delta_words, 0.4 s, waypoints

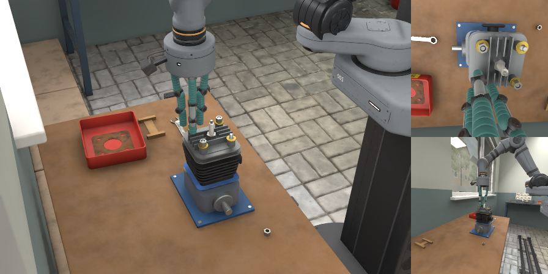R -31 657 915, 0 100 0, 92 0 -40, 26. Base. Camera 852, 0 61 80, 100 0 0

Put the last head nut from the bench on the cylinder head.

R right 9 up 35 near 8 ccw 5 B500500500
